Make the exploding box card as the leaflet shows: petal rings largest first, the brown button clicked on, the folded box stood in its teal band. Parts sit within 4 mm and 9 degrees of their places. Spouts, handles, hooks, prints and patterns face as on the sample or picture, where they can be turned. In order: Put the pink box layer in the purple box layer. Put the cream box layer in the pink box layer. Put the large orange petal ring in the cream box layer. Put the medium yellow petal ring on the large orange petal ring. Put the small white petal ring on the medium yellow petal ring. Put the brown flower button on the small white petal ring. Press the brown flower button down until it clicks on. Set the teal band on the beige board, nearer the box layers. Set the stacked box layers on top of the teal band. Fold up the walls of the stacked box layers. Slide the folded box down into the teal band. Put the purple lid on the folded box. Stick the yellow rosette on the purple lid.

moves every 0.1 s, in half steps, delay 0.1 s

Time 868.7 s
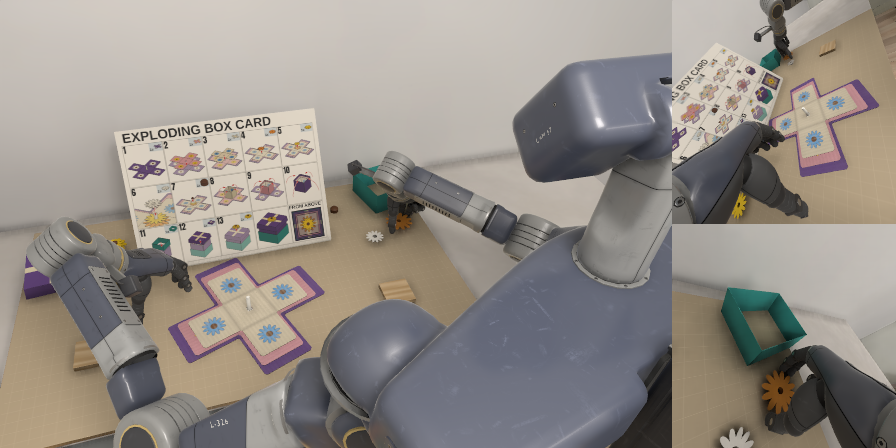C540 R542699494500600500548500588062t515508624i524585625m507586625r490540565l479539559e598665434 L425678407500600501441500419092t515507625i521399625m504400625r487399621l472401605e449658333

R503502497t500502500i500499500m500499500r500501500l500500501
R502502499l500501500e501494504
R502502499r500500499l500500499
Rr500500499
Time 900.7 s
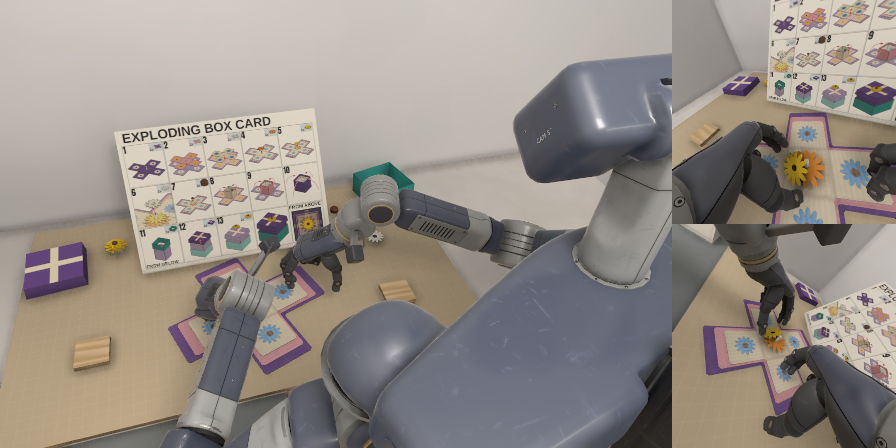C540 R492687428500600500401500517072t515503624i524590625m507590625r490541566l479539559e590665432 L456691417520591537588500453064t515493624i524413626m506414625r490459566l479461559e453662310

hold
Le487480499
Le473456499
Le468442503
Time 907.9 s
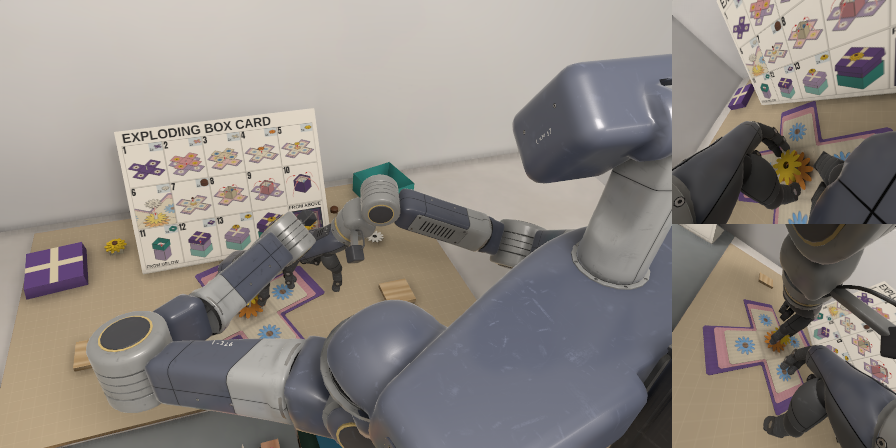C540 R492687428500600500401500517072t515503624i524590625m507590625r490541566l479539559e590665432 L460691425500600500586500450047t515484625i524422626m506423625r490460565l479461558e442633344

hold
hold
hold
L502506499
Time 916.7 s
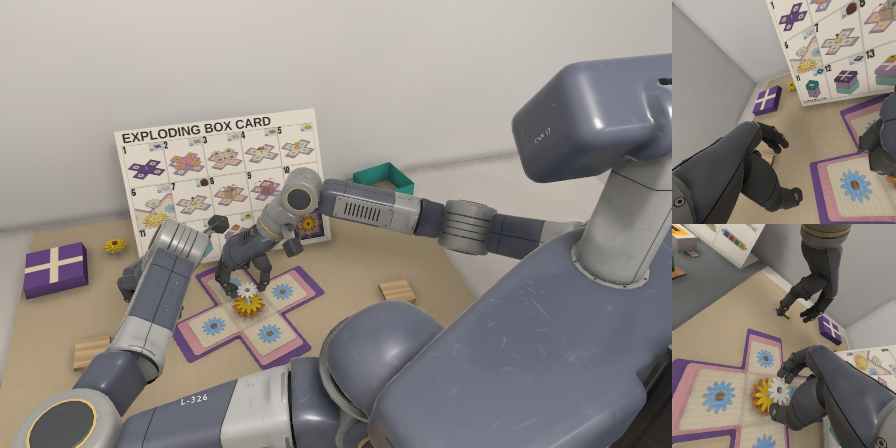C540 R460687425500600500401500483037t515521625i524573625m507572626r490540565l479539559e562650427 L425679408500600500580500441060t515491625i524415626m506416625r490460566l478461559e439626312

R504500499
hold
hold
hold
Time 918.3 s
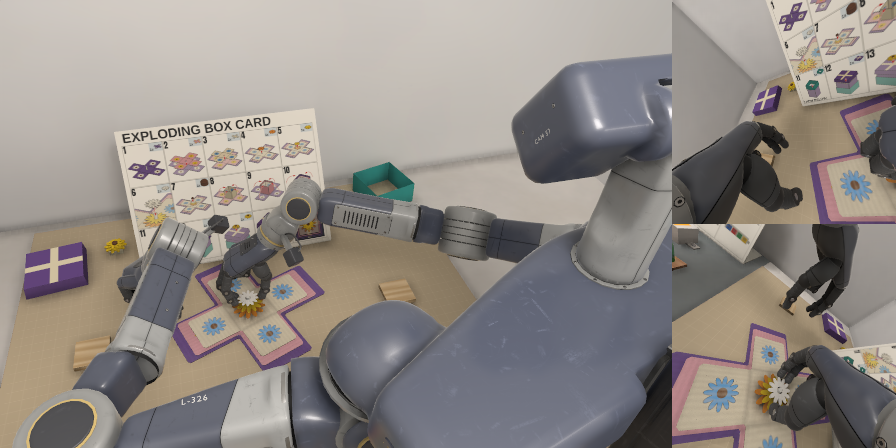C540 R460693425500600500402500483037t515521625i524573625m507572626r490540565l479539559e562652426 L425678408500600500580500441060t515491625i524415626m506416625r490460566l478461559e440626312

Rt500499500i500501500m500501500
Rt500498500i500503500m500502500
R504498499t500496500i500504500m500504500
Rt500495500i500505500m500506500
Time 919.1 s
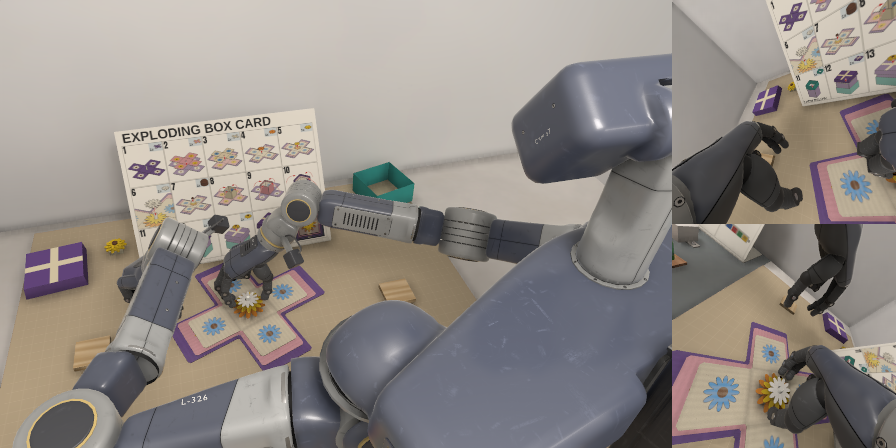C540 R460694425500600500402500482048t514515625i524578625m507579625r490540566l479539559e562653426 L425678408500600500580500441060t515491625i524415626m506416625r490460566l478461559e440626312

R502482499
R505464503t501505500i500496500m500495500l500500501
R512450515500506500500t501506500i500495500
R524448533500516500500i500495500m500495500
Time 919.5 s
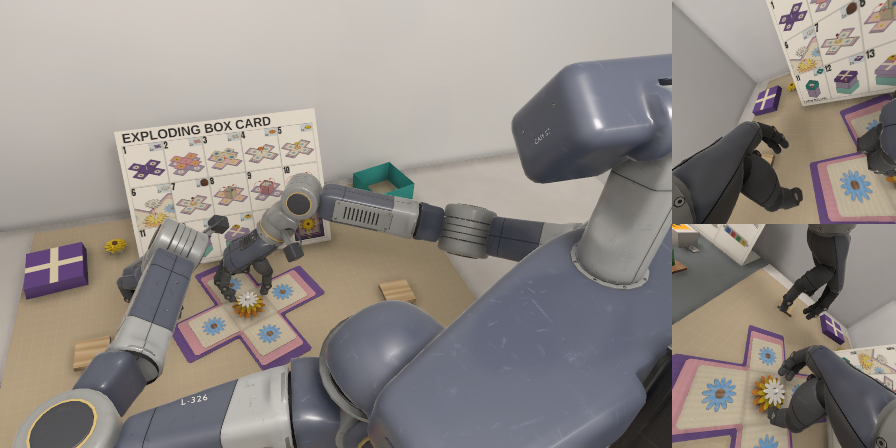C540 R460689426500600500401500483044t515517625i524576625m507576625r490540566l479539560e562651427 L425678408500600500580500441060t515491625i524415626m506416625r490460566l478461559e440626312

R539456551500526500500t500505500i500495500m500495500
R552470562500532500500t500505500i500495500m500495500e546498533
R559484565500536500500t500503499i500498499m500498499
R563494562500536500500t501515496i499492498m499492497r500500498l500500498
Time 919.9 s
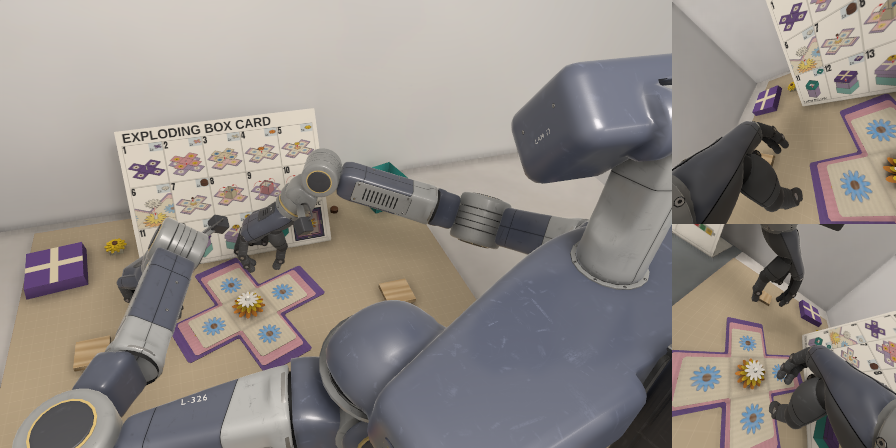C540 R469681437500600500400500503031t515524625i524570625m507570625r490540566l479539560e569650432 L425678408500600500580500441060t515491625i524415626m506416625r490460566l478461559e439626312

R564498559500536500500t500505499i500497500m500497499r499500500l500500499
R564498559500536500500t501513497i499494499m500494499r500500498l500501498
R564498559500536500500t499493502i501503501m500503502r500500501l500500501
R562500560500536500500e545508513
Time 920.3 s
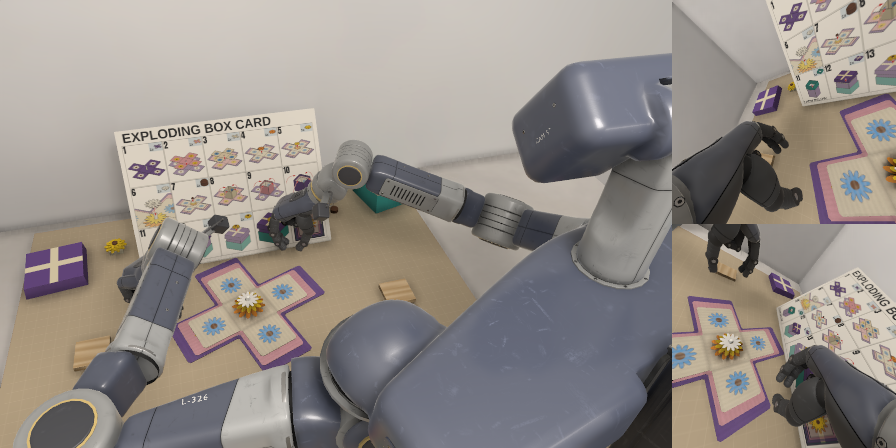C540 R483680451500600500405500531014t516535622i523564624m506564624r490540565l478539558e580654437 L425678407500600500580500441060t515491625i524415626m506416625r490460566l478461559e440626312

R562500560499536498500
R564498559501536498500
R564498559502536499500
R564498559500534500500
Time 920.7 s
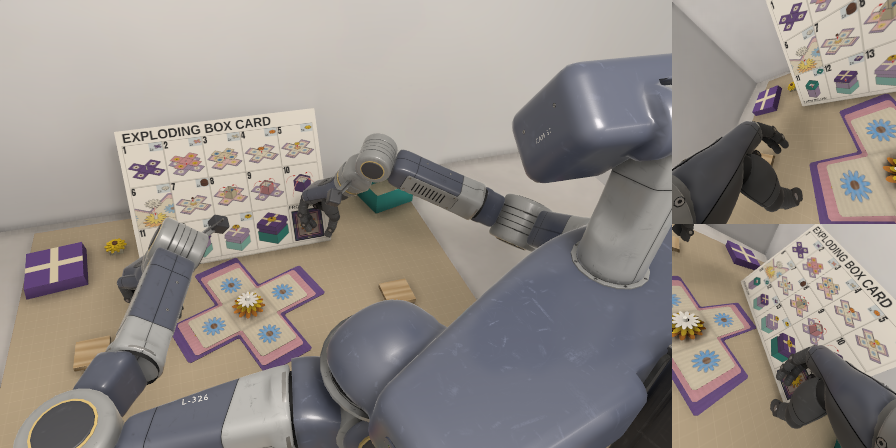C540 R496680464500600500417500556028t515526624i524568625m506568625r490540566l478539560e590656438 L425678408500600500580500441060t515491625i524415626m506416625r490460566l478461559e440626312

R564498559500534500500
R561500562500536500500e528498505
R553504571500536500500e519490507
R537508581500532500500
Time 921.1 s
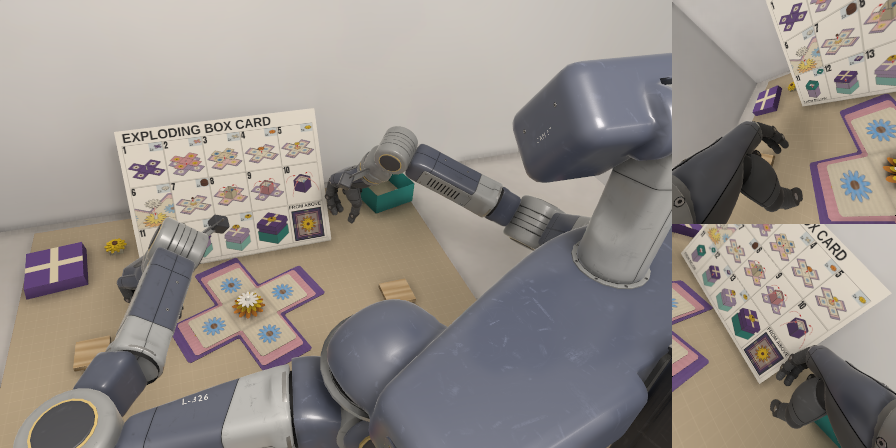C540 R509680478500600500435500576028t515525624i524568625m506568625r490540566l478539560e597657439 L425678408500600500580500441060t515491625i524415626m506416625r490460566l478461559e440626312

R504516588500522500500
R474522588502512499500
R460526580
R457526568
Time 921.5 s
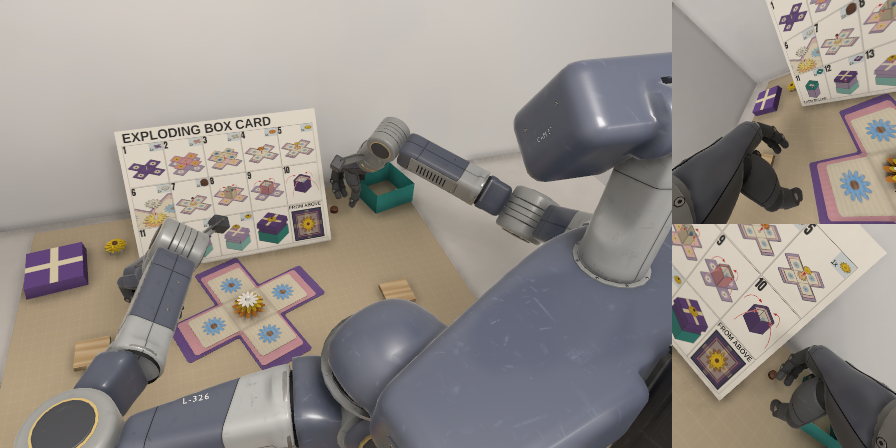C540 R509685497500600499447501585028t515525624i524568625m506568625r490540566l478539560e593653441 L425678408500600500580500441060t515491625i524415626m506416625r490460566l478461559e440626312

R469528544
R484528523
R494520508
R498510501
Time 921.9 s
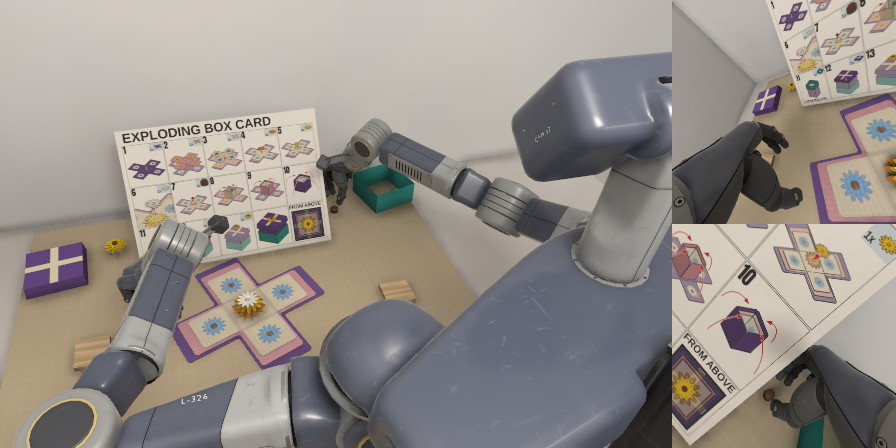C540 R503691506500600500447500585028t515525624i524568625m506568625r490540566l478539560e582648440 L425679408500600500580500441060t515491625i524415626m506416625r490460566l478461559e440626312

R501506498500500500500
hold
hold
hold
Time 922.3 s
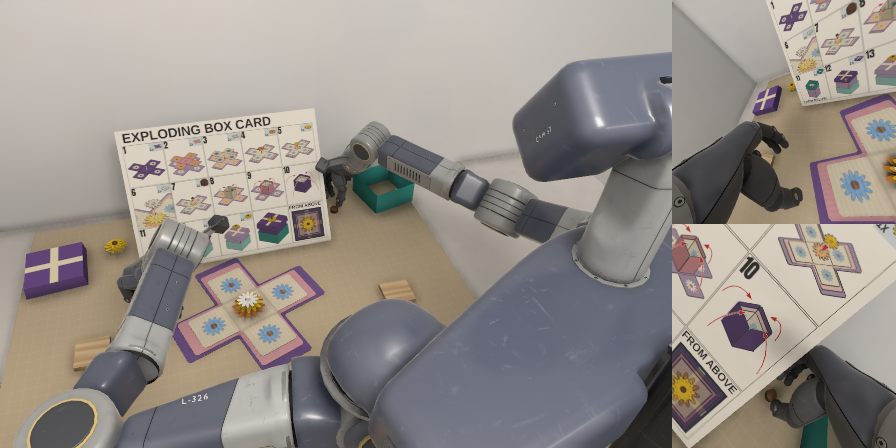C540 R502692506500600500447500585028t515525624i524568625m506568625r490540566l478539560e582648439 L425678408500600500580500441060t515491625i524415626m506416625r490460566l478461559e440626312

hold
R504508499
R506518498
R505524496
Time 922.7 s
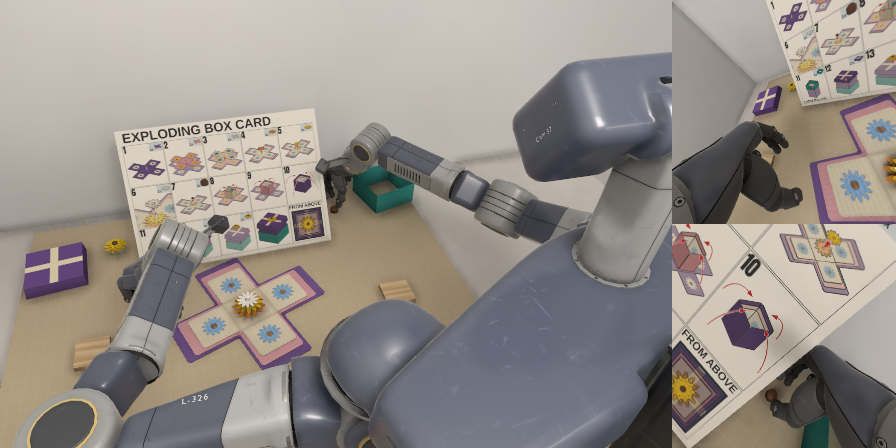C540 R502694506500600500447500585028t515525624i524568625m506568625r490540566l478539560e582648439 L425678407500600500580500441060t515491625i524415626m506416625r490460566l478461559e440626312

R506526498
R504522499
R503516497501500502500
R501508498
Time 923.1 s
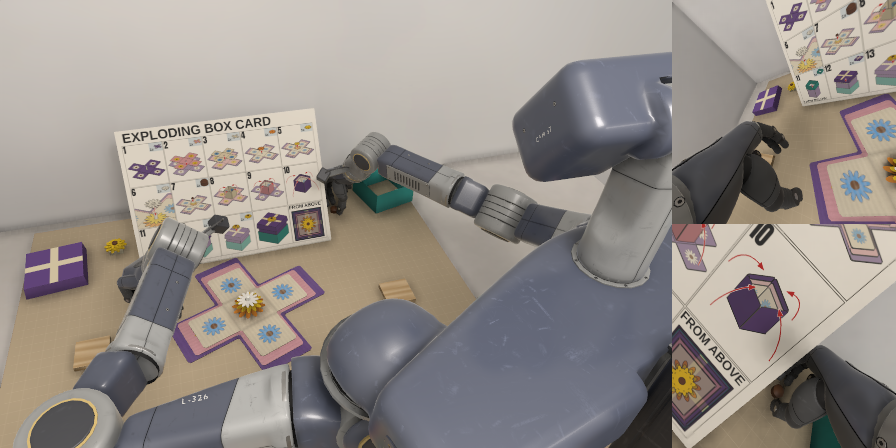C540 R503699506500600500447500585028t515525624i524568625m506568625r490540566l478539560e582651438 L425678408500600500580500441060t515491625i524415626m506416625r490460566l478461559e440626312

hold
hold
Rt500505500i500496500m500496500
Rt500509500i500491500m500492500
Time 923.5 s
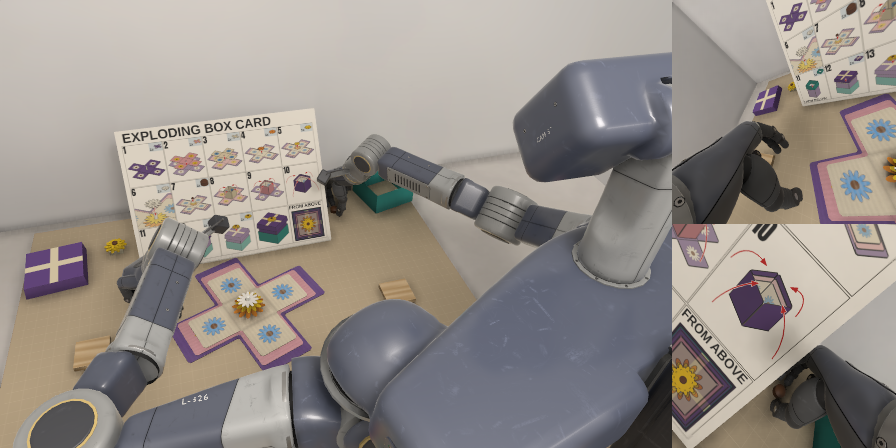C540 R503699506500600500447500585028t515525624i524568625m506568625r490540566l478539560e582651438 L425678407500600500580500441060t515491625i524415626m506416625r490460566l478461559e440626312

Rt501506499i499498500m500498499r500500499l501500499
Rt501508498i499498499m500498499r500500497l501501498
Rt501506498i500499499m500498499l501500497
Rt500505499i500498500r500500497
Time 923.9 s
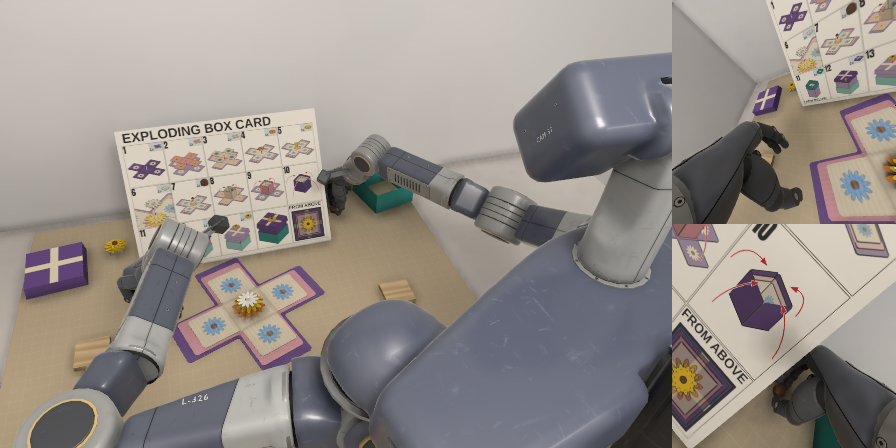C540 R503699505500600500447500585018t515531624i523563625m506563625r490540565l479539559e582651438 L425678407500600500580500441060t515491625i524415626m506416625r490460566l478461559e440626312

Rl500500498
Rr500501498
Rl500501499
hold
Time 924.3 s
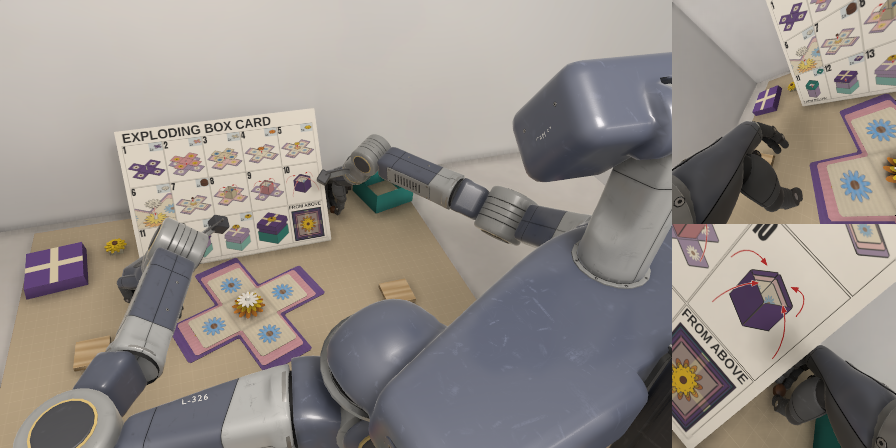C540 R503700505500600500447500585015t515532624i523562625m506562625r490541562l479539556e582651438 L425678407500600500580500441060t515491625i524415626m506416625r490460566l478461559e440626312

hold
R504482499
R507464494e509486510
R516452477
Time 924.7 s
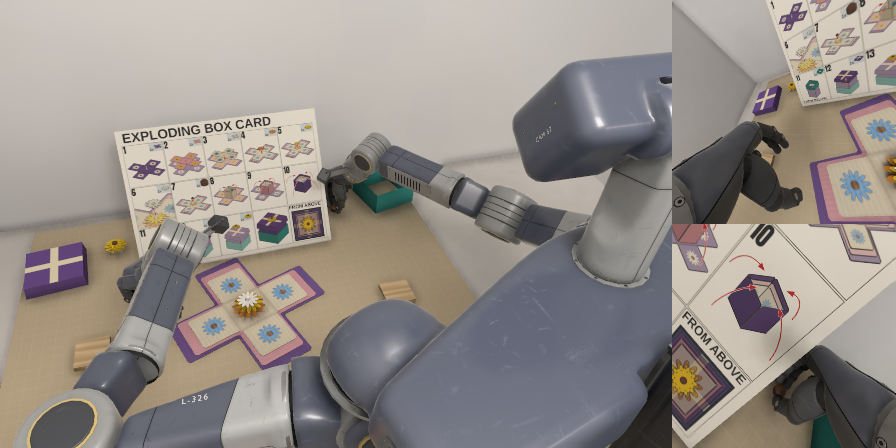C540 R503697505500600500447500585015t515532624i523562625m506562625r490541561l479540555e582651438 L425679408500600500580500441060t515491625i524415626m506416625r490460566l478461559e440626312

R531452456
R545452436
R549452422500498500500
R534456412499490498500e547520497
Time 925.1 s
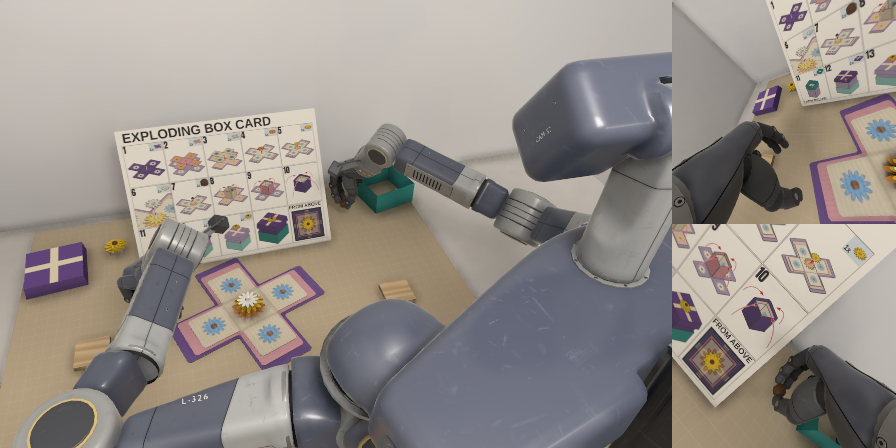C540 R510687495499600501447499585015t515532624i523562625m506562625r490541561l479540555e592654440 L425678408500600500580500441060t515491625i524415626m506416625r490460566l478461559e440626312

R509462406499482498500e527510499
R477476409498474499500
R449490414498466499500
R435496421500462500500
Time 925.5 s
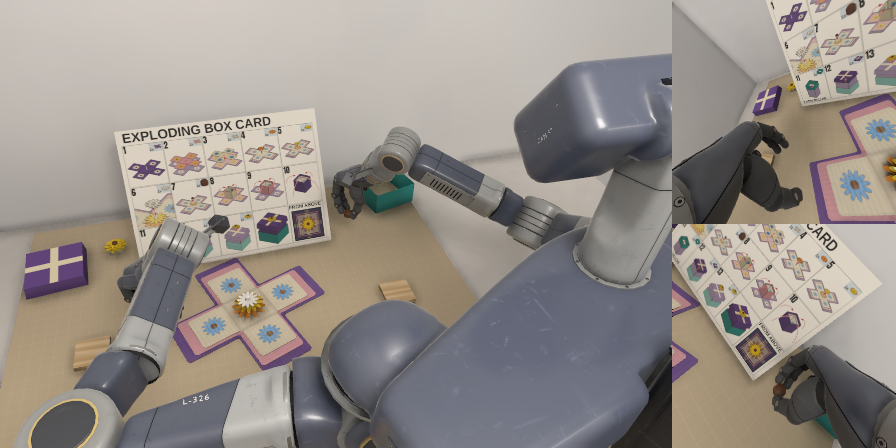C540 R509680476500600501434499575015t515532624i523562625m506562625r490541561l479540555e599658439 L425678407500600500580500441060t515491625i524415626m506416625r490460566l478461559e440626312

R432498425500462500500
R432498425498464501500e456488498
R432498427498464501500e453484496
R432498427500462500500e452486492
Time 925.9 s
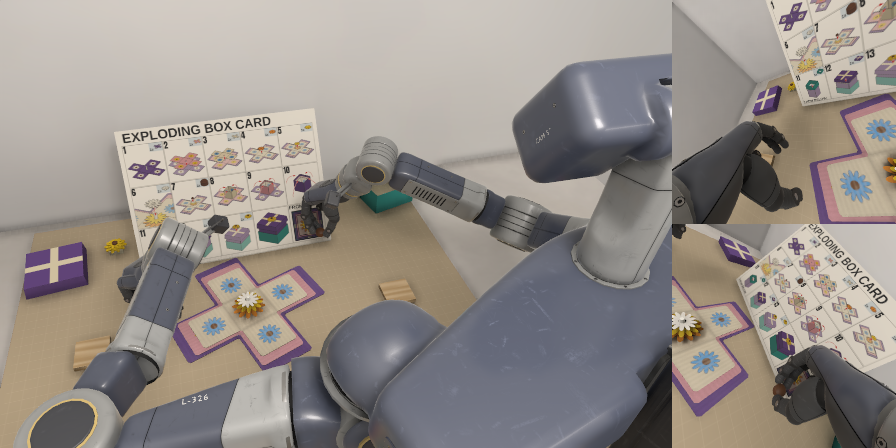C540 R495680461500600500418500557015t515532624i523562625m506562625r490541561l479540555e590657438 L425679408500600500580500441060t515491625i524415626m506416625r490460566l478461559e440626312

R432498427501464502500e449488489
R432500427499464502500e447486488
R433498429498464501500
R435498429500464500500
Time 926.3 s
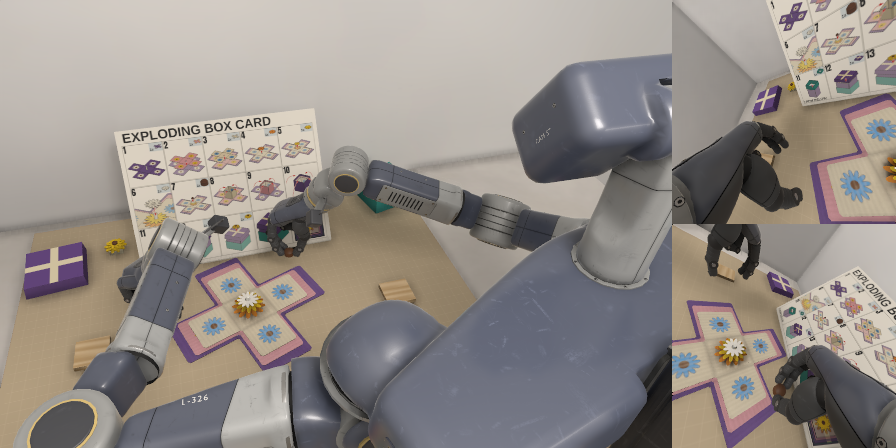C540 R478680444500600500404500529015t515532624i523562625m506562625r490541561l479540555e579653436 L425679407500600500580500441060t515491625i524415626m506416625r490460566l478461559e440626312

R434500427501464502500
R439504430501466502500
R449512437501470502500
R470524460499480502500
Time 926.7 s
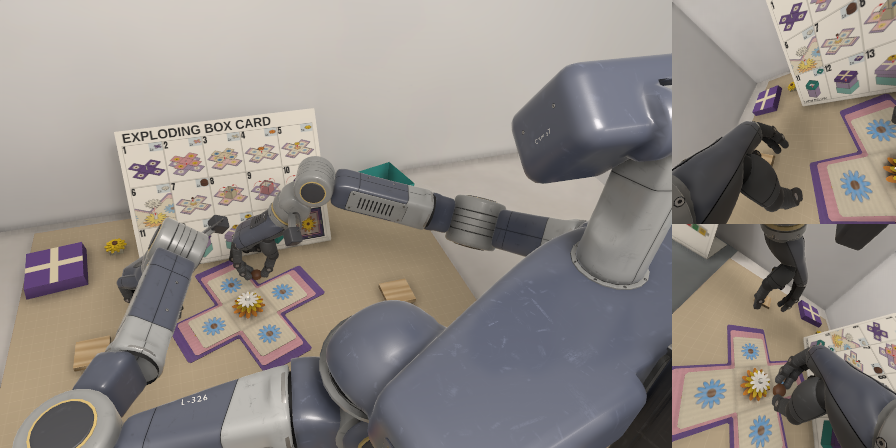C540 R463681428500600500400500502015t515532624i523562625m506562625r490541561l479540555e566650431 L425678407500600500580500441060t515491625i524415626m506416625r490460566l478461559e440626312

R491532482
R501526496500498500500t501503500i500498499
R504514499
R504506499
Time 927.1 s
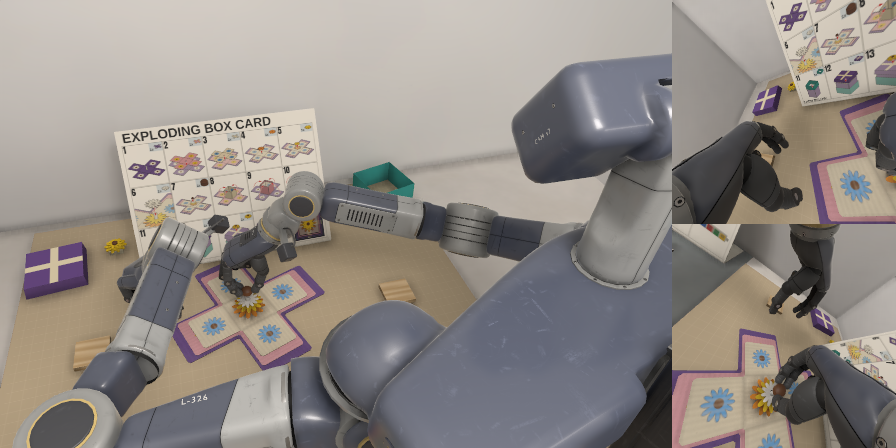C540 R460687425500600500400500496015t515532624i524562625m506562625r490541561l479540555e562651427 L425678408500600500580500441060t515491625i524415626m506416625r490460566l478461559e439626312

hold
hold
R502498499
hold
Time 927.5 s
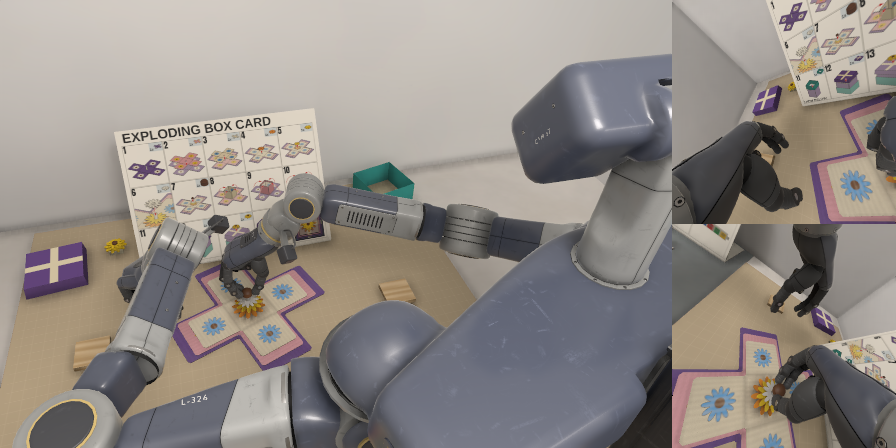C540 R460688425500600500400500496015t516532624i524562625m506562625r490541561l479540555e562652427 L425678407500600500580500441060t515491625i524415626m506416625r490460566l478461559e440626312

hold
hold
hold
hold
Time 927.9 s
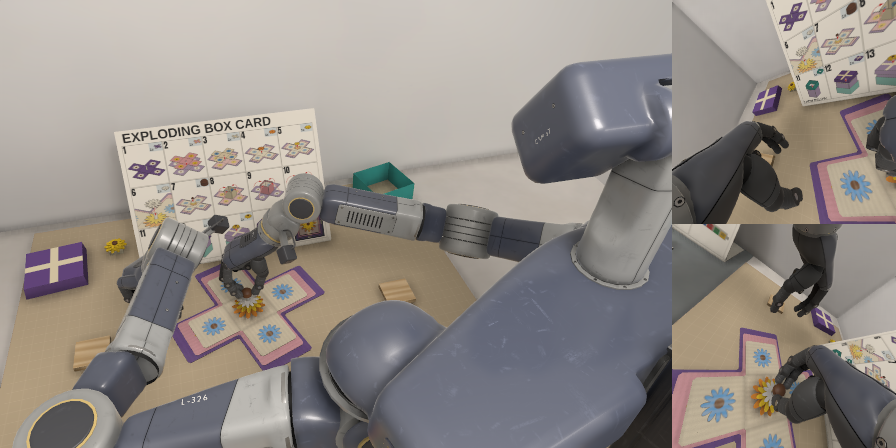C540 R460688425500600500400500496015t516532624i524562625m506562625r490541561l479540555e562652427 L425678408500600500580500441060t515491625i524415626m506416625r490460566l478461559e440626312

hold
hold
R504506499
R504512501
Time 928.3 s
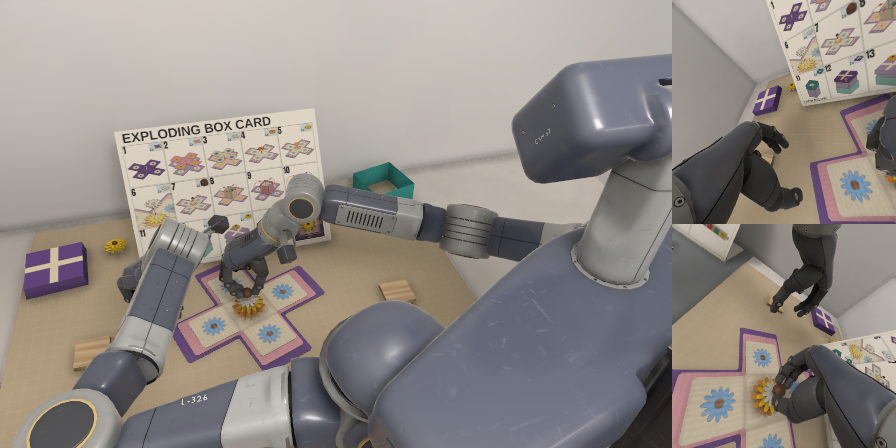C540 R460688425500600500400500496015t516532624i524562625m506562625r490541561l479540555e562652427 L425678408500600500580500441060t515491625i524415626m506416625r490460566l478461559e440626312

R504514501e502500501
R502512501t500503499m500499500
R502508499t500501500i500499500
Rt500499500i500501500m500501500
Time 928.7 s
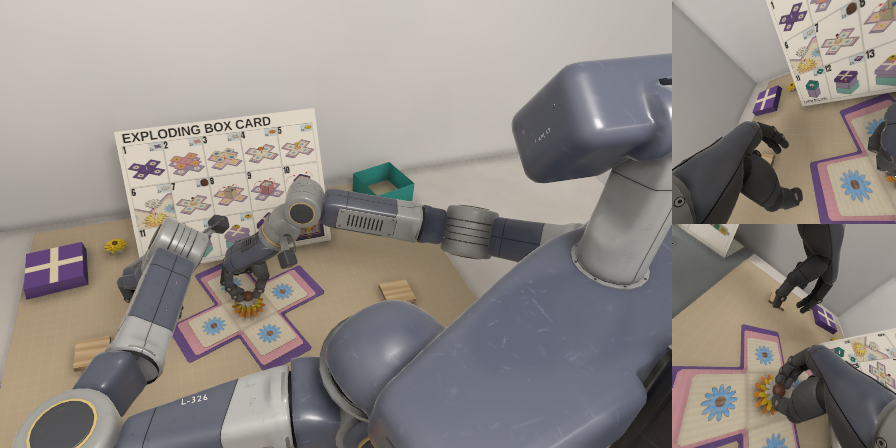C540 R460691425500600500400500496015t516532624i524562625m506562625r490541561l479540555e563652427 L425678408500600500580500441060t515491625i524415626m506416625r490460566l478461559e439626312

Rt500498500i500502500m500502500
Rt500496500i500504500m500504500
Rt500497500i500503500
Rt500497500r500500502l500500502
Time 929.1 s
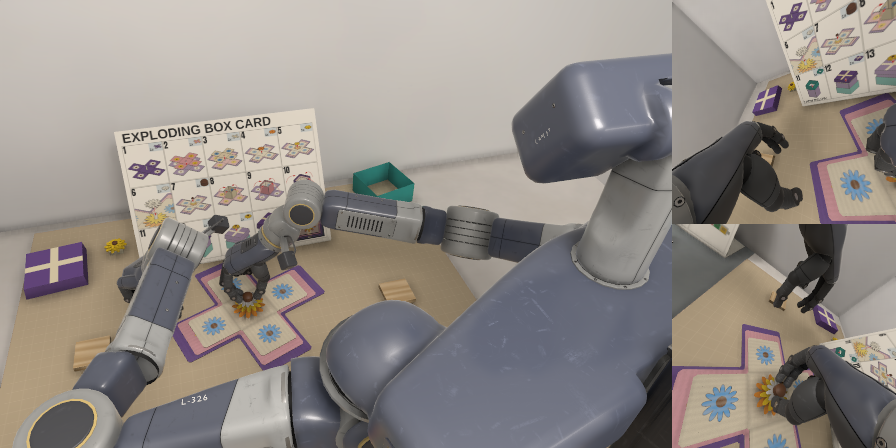C540 R460691425500600500400500496021t516529624i524565625m506565625r490541561l479540555e563652427 L425678408500600500580500441060t515491625i524415626m506416625r490460566l478461559e440626312

Rr500499503
R504496499r500499503
R504490499l500500502
R502484499r500500502
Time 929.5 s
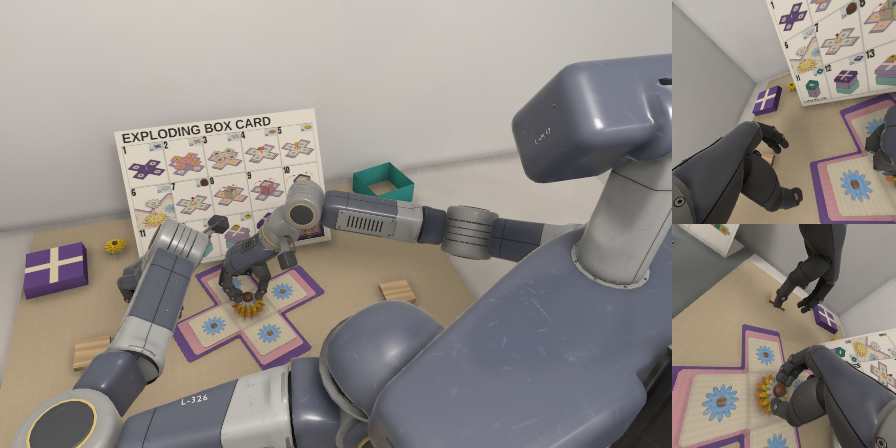C540 R460691425500600500400500496024t515527624i524566625m506566625r490540564l479540557e563652427 L425678408500600500580500441060t515491625i524415626m506416625r490460566l478461559e440626312

R502482499i500501500
R502482499l500499501
hold
R504496499
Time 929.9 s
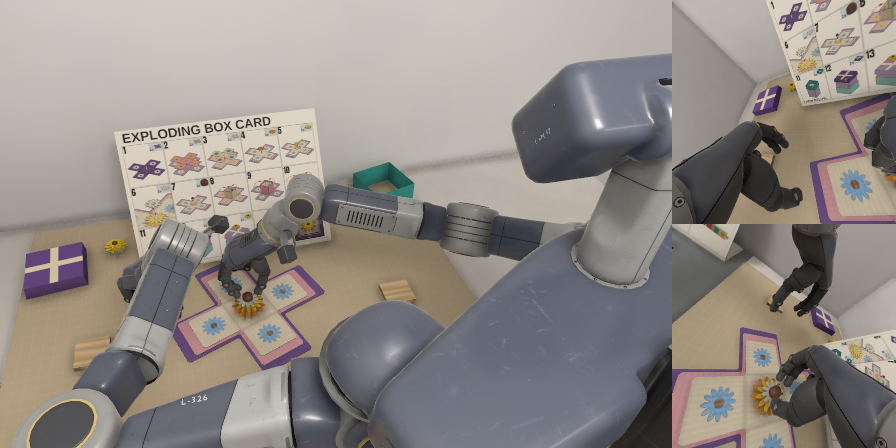C540 R460688425500600500400500496024t515527624i524567625m506566625r490540566l478539559e563651427 L425678408500600500580500441060t515491625i524415626m506416625r490460566l478461559e440626312

hold
Rt500505500i500497500m500496500
hold
Rt500505500i500496500m500495500
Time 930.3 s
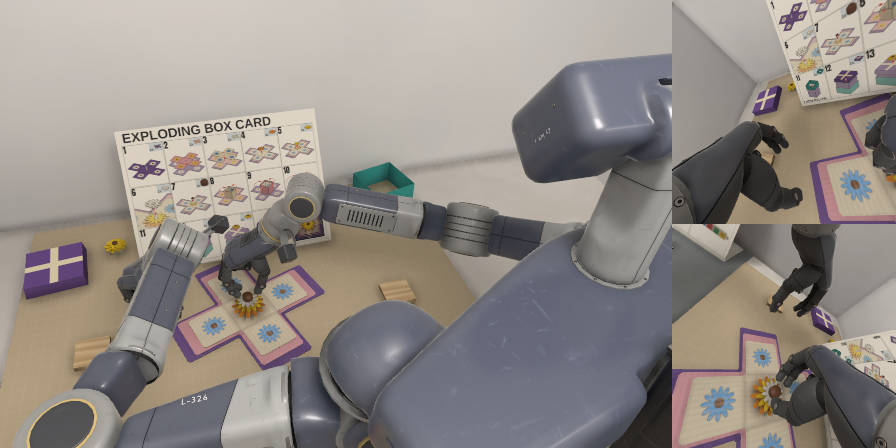C540 R460688425500600500400500496020t515530624i524565625m506564625r490540566l478539559e563651427 L425678408500600500580500441060t515491625i524415626m506416625r490460566l478461559e440626312

Rt499505500i500496500m500495500
Rm500495500
Rt500504500i500496500m500495500
Rt500505500i500496500m500495500
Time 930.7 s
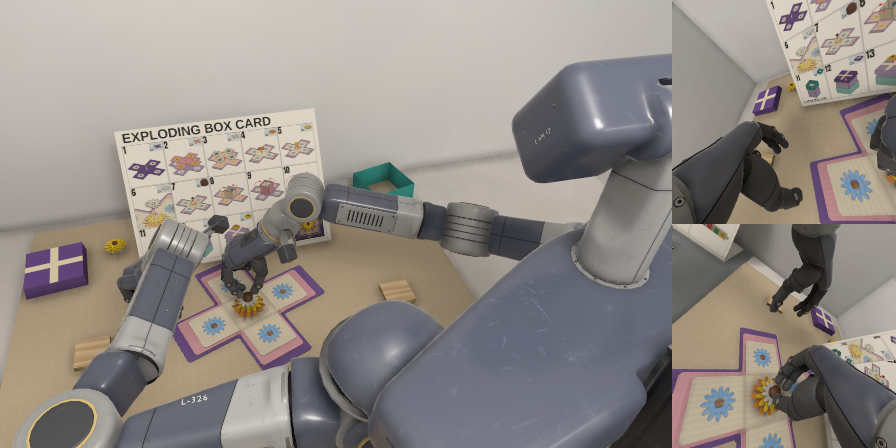C540 R460688425500600500400500496009t515535624i524561625m506558625r490540566l478539559e563651427 L425678408500600500580500441060t515491625i524415626m506416625r490460566l478461559e440626312

Rt500505500i500496500m500495500
Rt500505500i500496500m500495500
Rt500504500i500496500
Rt500503500i500496500
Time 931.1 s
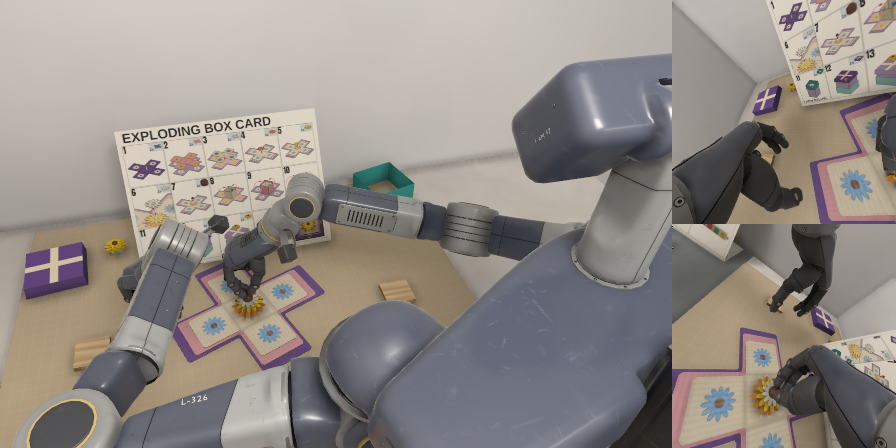C540 R460688425500600500400500496000t515541625i524556625m506552625r490540566l478539559e563651427 L425678408500600500580500441060t515491625i524415626m506416625r490460566l478461559e440626312

Ri500496500
Rt500504499i499499500m500498499l501500500
Rt500505498i499499499m500497498r500500498l501500498
Rt500505498r500500497
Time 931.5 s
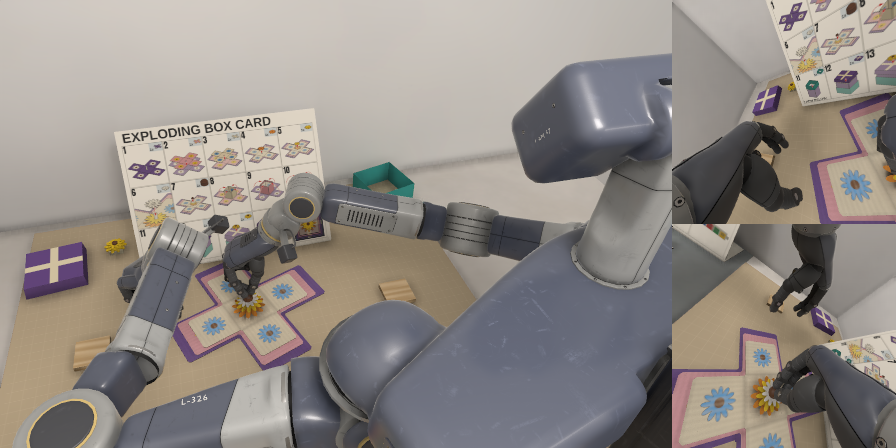C540 R460688425500600500400500496000t515542625i524553625m506552626r490540566l479539559e563651427 L425678408500600500580500441060t515491625i524415626m506416625r490460566l478461559e440626312

R504502499m500497499l500500497
R504508499r500500497
R502514499l500501498
R504520499i500499500r499501498
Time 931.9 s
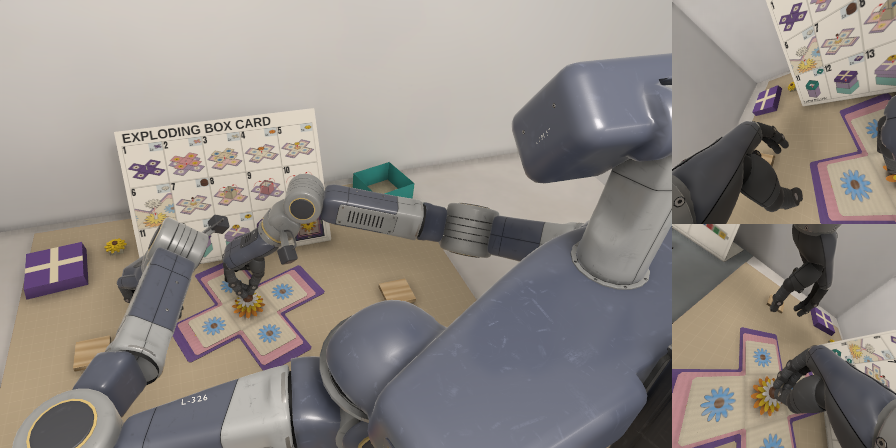C540 R460688425500600500400500496000t515543624i523553625m506550625r491540562l479539556e563651427 L425678407500600500580500441060t515491625i524415626m506416625r490460566l478461559e440626312

R504524499t502519492i498493497m499493496
R506528498t503525489i498489496m499490495l500500499
R506532498t502520492i499493497m499492497r500501499
Rt501513495i499496498m499495498
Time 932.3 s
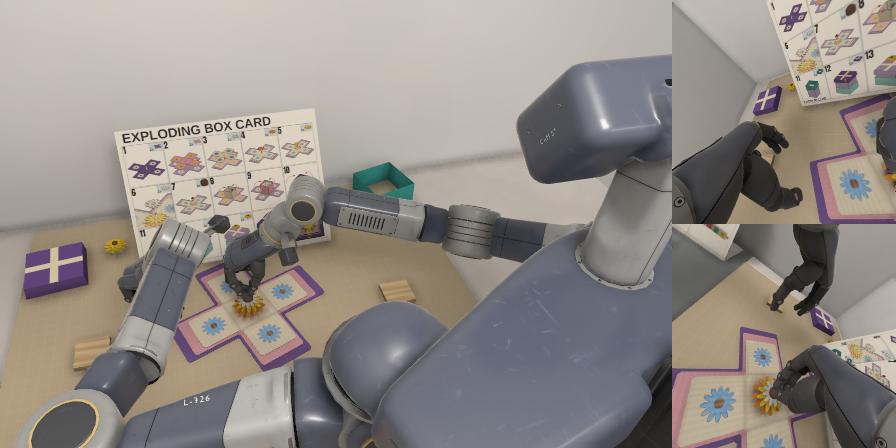C540 R460689425499600500400499496000t516543624i524552625m507549624r490541561l478540555e563652427 L425678407500600500580500441060t515491625i524415626m506416625r490460566l478461559e439626312

Rt500507498i499499500m499498500r500500501l501500500
Rl501500501
Rl500500502
R504522499r500500501
